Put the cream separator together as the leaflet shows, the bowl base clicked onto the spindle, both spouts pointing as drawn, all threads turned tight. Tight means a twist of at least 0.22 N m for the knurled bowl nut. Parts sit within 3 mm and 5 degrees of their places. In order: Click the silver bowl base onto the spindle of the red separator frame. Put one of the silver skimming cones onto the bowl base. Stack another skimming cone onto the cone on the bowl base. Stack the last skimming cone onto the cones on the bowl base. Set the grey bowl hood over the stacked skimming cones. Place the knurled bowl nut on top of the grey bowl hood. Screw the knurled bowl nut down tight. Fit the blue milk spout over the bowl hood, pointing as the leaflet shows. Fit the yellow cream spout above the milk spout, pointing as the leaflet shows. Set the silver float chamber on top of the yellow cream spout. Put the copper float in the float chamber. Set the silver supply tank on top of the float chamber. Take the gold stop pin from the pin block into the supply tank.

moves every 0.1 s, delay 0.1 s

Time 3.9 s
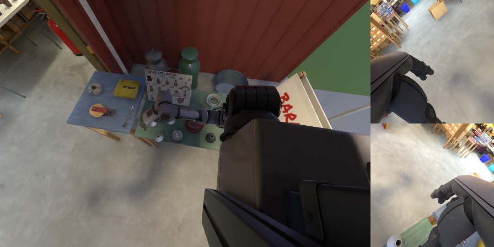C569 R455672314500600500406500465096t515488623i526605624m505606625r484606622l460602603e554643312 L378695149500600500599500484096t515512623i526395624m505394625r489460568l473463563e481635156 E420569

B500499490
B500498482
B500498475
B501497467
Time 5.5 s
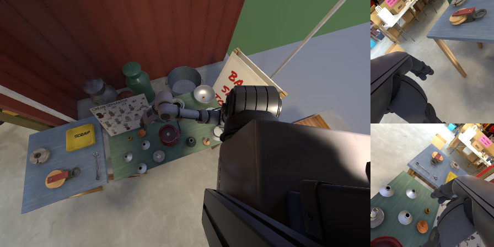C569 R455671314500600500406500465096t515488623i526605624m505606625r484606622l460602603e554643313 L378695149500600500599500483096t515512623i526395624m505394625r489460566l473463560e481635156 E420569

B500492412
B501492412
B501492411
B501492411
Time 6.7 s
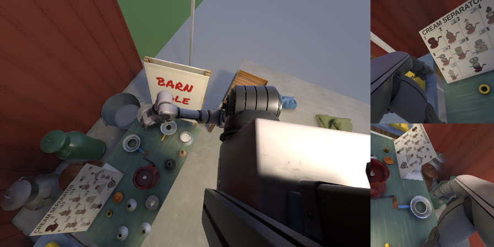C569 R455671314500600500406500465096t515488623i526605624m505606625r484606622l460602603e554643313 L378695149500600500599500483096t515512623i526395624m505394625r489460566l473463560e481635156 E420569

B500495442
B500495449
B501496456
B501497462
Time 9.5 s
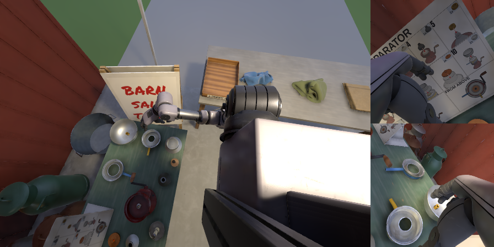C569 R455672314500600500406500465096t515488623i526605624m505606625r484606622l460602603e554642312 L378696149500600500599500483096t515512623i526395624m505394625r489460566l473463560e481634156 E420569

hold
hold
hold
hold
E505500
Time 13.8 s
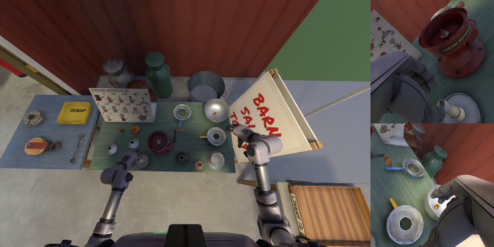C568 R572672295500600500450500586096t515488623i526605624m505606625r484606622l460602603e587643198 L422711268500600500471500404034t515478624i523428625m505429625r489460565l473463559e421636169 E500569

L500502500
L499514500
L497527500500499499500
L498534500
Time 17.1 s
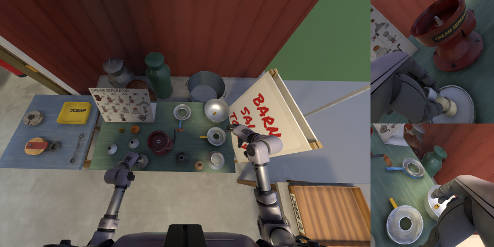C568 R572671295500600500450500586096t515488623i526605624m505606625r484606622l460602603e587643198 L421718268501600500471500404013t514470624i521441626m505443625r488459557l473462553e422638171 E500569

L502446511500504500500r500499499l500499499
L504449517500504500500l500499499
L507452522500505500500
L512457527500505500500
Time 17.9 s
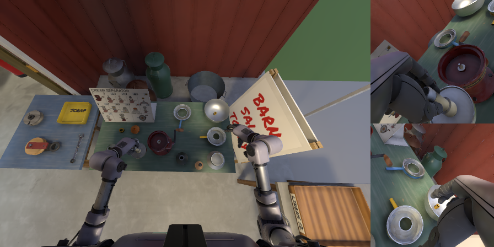C568 R572672295500600500450500586096t515488623i526605624m505606625r484606622l460602603e587643198 L429682283500600500459500409013t514470624i521441626m505442625r488457556l472460551e415639181 E500569

L543494527500504499500
L542500524500504500500
L539505522500505500500
L532515517500505500500
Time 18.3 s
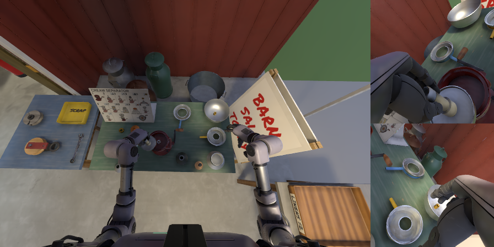C568 R572672295500600500450500586096t515488623i526605624m505606625r484606622l460602603e587644198 L445680294500600500453500412013t514470624i521441626m505442625r488457556l472460551e443648196 E500569

L522522512500504500500
L510517505500503500500
L503505502501501500500
hold
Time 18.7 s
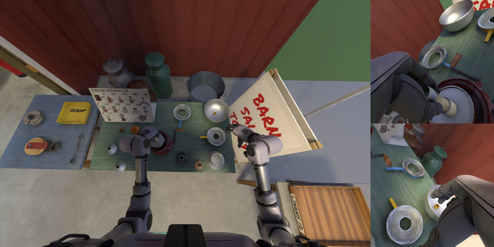C568 R572672295500600500450500586096t515488623i526605624m505606625r484606622l460602603e587643198 L455688299501600499448500415013t514470624i521441626m505442625r488457556l472460551e456648202 E500569

hold
L499505500501500499500
L498512501503500497500
L498515501t508461481i498525488m500519489
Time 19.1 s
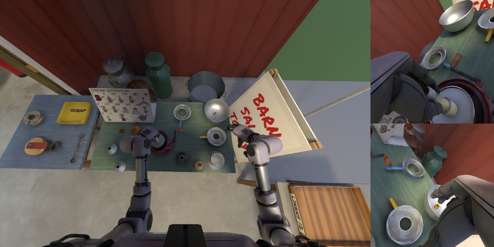C568 R572672295500600500450500586096t515488623i526605624m505606625r484606622l460602603e587643198 L455689299501600501448501415013t514470624i521441626m505442625r488457556l472460551e455648201 E500569

L499512500
L500506500
L500501500
hold
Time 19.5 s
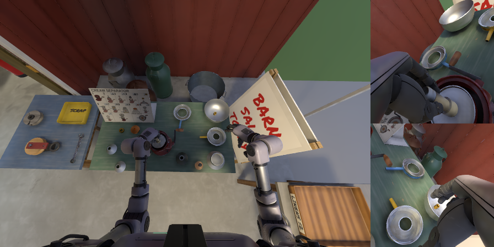C568 R572672295500600500450500586096t515488623i526605624m505606625r484606622l460602603e587643198 L455694300503600503448504415012t515470624i521441626m505443625r488457556l472460551e453648200 E500569

hold
L500497500
L500495500500501500500
L500494501500508500500
L500495501500514500500
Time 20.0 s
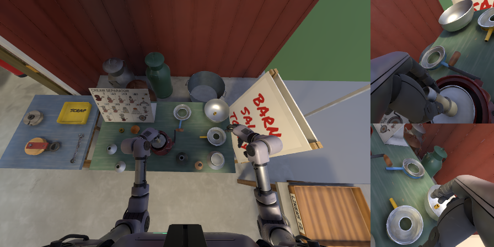C568 R572672295500600500450500586096t515488623i526605624m505606625r484606622l460602603e587643198 L455693299503600502448504415013t516470624i521441626m505443625r488457556l472460551e453648200 E500569

L499499502501516500500
L499503501501513500500
L500503500500508500500
hold
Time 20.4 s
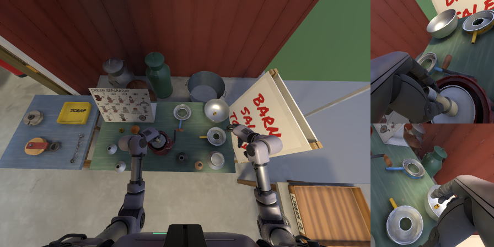C568 R572672295500600500450500586096t515488623i526605624m505606625r484606622l460602603e587643198 L455694299503600502432504427013t516470624i521441626m505443625r488457556l472460551e447649203 E500569

hold
hold
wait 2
L499497502t505461481
hold
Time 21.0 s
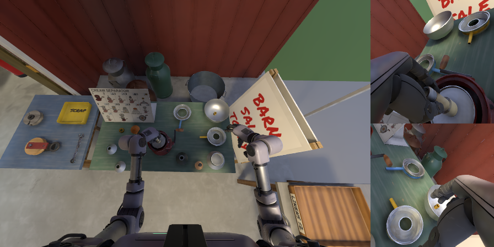C568 R572672295500600500450500586096t515488623i526605624m505606625r484606622l460602603e587643198 L455694299504600502430504428013t516470624i521441626m505443625r488457556l472460551e447649204 E500569

hold
hold
L500502501
L500506501
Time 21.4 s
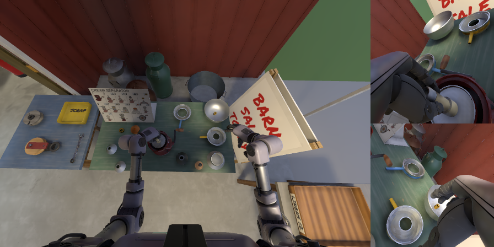C568 R572672295500600500450500586096t515488623i526605624m505606625r484606622l460602603e587643198 L455694300504600502430504428013t516470624i521441626m505443625r488457556l472460551e446649204 E500569

L500508500
L499509500
L499513500
L499515500t504460480i498523489m500517490
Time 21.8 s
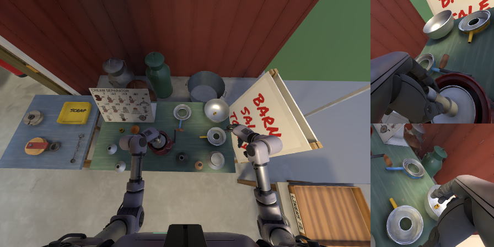C568 R572672295500600500450500586096t515488623i526605624m505606625r484606622l460602603e587643198 L455696300504600502430504428012t516470624i521442626m505444624r488457556l472460551e447649204 E500569

L500515499
L499512499
L499503498
L499494498
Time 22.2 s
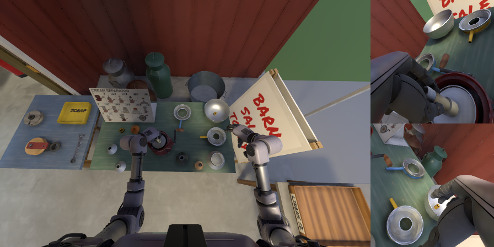C568 R572672295500600500450500586096t515488623i526605624m505606625r484606622l460602603e587643198 L455697300504600502430504428012t516471624i521443625m505445624r488457556l472460551e447649204 E500569

L499493499
L499493501
hold
hold
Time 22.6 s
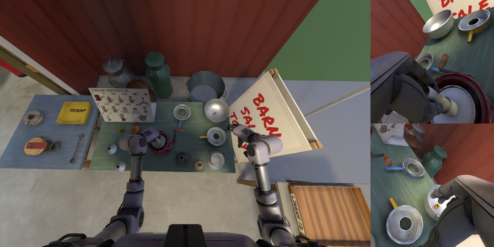C568 R572671295500600500450500586096t515488623i526605624m505606625r484606622l460602603e587643198 L455696299504600502430504428013t515470624i521441626m505444625r488457556l472460551e446649204 E500569

L499498501t503469488i499518493m500514492
L499499501t501489497i499506498m500505498
L499499501t500501500i500499500m500499500
hold
Li500499500m500499500
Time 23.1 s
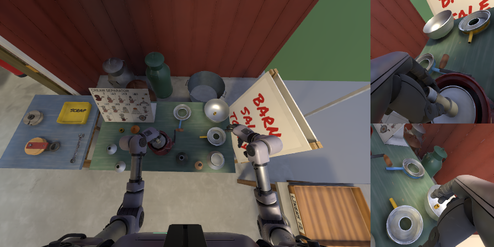C568 R572672295500600500450500586096t515488623i526605624m505606625r484606622l460602603e587643198 L455696300504600502430504428016t516473624i522440626m505443625r488457556l472460551e446649204 E500569

Lt500500499i500499500m500499500
Lt500501499i500497499m500496500
Lt500504499i501492499m500491500r500501503l500501502
Lt499506500i501491499m500489500r500502506l501502505
Lt499504501r500502508l501503506
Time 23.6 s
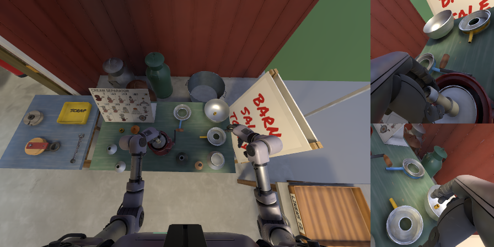C568 R572672295500600500450500586096t515488623i526605624m505606625r484606622l460602603e587643198 L455696300504600502430504428022t516474624i522437625m505439625r488458556l472460551e446649204 E500569

L500501499t500500501i500498500l500501505
L501502498r500500504l500500504
Lt500497500r500500503
Ll500500502
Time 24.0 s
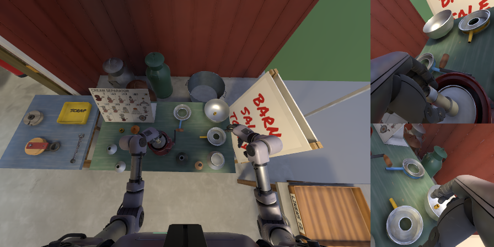C568 R572672295500600500450500586096t515488623i526605624m505606625r484606622l460602603e587643198 L455696300504600502430504428032t515477624i523430625m505431625r489460564l473463557e447649204 E500569

hold
hold
L500488500
L500476500
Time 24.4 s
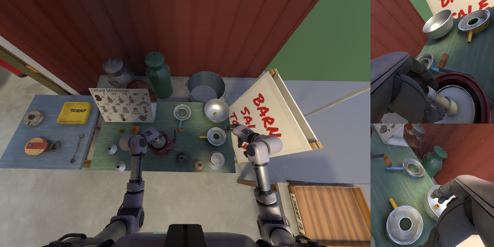C568 R572672295500600500450500586096t515488623i526605624m505606625r484606622l460602603e587643198 L455696299504600502430504428030t515476624i522431625m505431625r489460566l473463559e447649204 E500569

L500470501
L498471501t500502500i500498500m500498500
L488473501499497500500t500506500i501494500m500494500
L475477501499493500500t500507500i501493500m500493500
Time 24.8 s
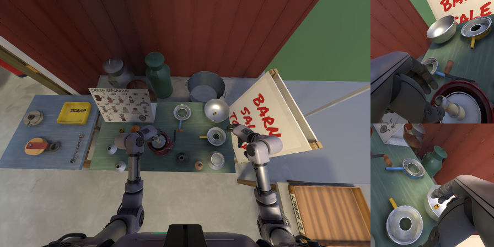C568 R572672295500600500450500586096t515488623i526605624m505606625r484606622l460602603e587643198 L455684300503600502431504428032t515476624i523430625m505430625r489460566l473463559e447649204 E500569

L462485502499491501500t500506500
L454495502500491501500
L453505502500492500500
L454514501500492500500
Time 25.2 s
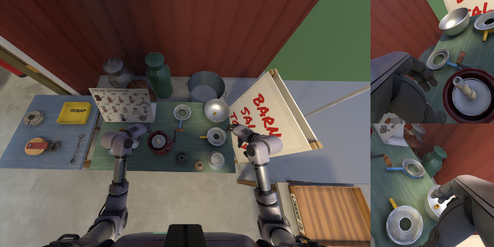C568 R572672295500600500450500586096t515488623i526605624m505606625r484606622l460602603e587643198 L439679300502600502440503420044t515483624i523423625m505423625r489460566l473463559e430647203 E500569

L459523502500492500500
L464530502500491501500
L466536501499491501500
L468539501500491501500
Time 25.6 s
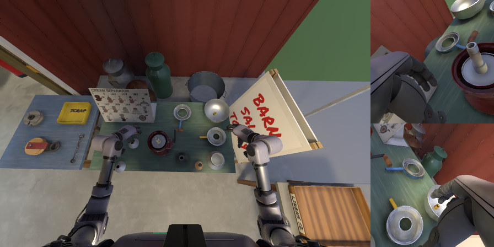C568 R572672295500600500450500586096t515488623i526605624m505606625r484606622l460602603e587643198 L422689301502600501450502414045t515483624i523423625m505423625r489460566l473463559e414642200 E500569

L470542502500491501500
L472544501500491501500
L473546501500492501500
L473546501500492501500
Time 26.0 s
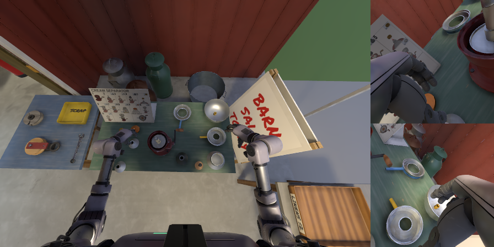C568 R572672295500600500450500586096t515488623i526605624m505606625r484606622l460602603e587643198 L410707301501600500461501408045t515483624i523423625m505423625r489460566l473463559e412641202 E500569

L473546502500491501500
L476542501500492501500
L486527500500495501500
L495511500
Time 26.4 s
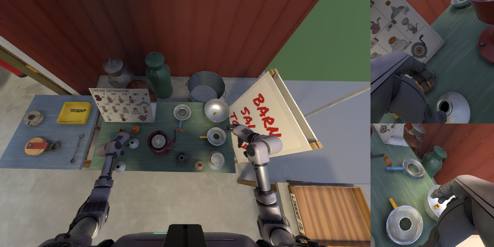C568 R572672295500600500450500586096t515488623i526605624m505606625r484606622l460602603e587643198 L399725302501600500472500404045t515483624i523423625m505423625r489460566l473463559e413642209 E500569

hold
hold
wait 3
L500500501
hold
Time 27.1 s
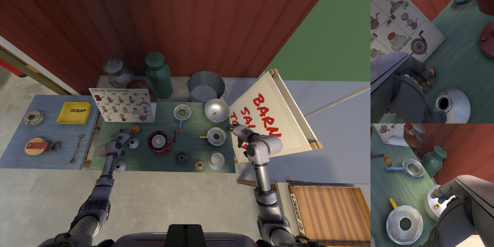C568 R572672295500600500450500586096t515488623i526605624m505606625r484606622l460602603e587643198 L399726302500600500472500404045t515483624i523423625m505423625r489460566l473463559e414642211 E500569

hold
hold
L501508500
L501517500
